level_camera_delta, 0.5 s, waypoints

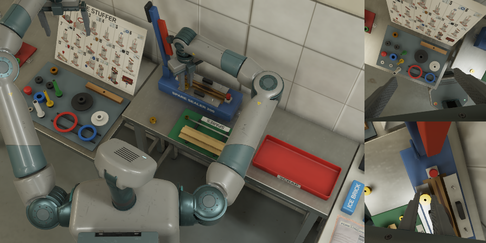R -10 1538 1144, 0 100 0, 84 0 54, 24. L -417 1255 1168, 0 100 0, 100 0 1, 128. Base. Camera 2447, -1 85 53, 100 2 0

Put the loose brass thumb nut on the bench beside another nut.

R486478479500529500491 L500500500500500500500 B500500500
